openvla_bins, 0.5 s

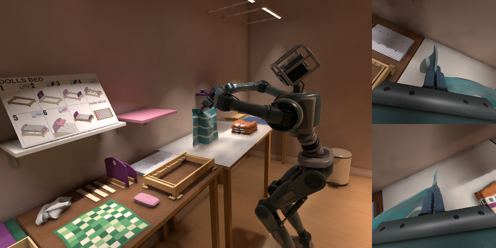R 247 -147 1684, -39 58 71, 77 -21 60, 4. L 99 -89 1496, -59 66 46, 40 -25 88, 4. Base. Camera 1362, -7 -97 -25

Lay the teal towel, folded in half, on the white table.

157 168 117 128 129 128 0 157 168 117 128 127 128 1 128 128 128
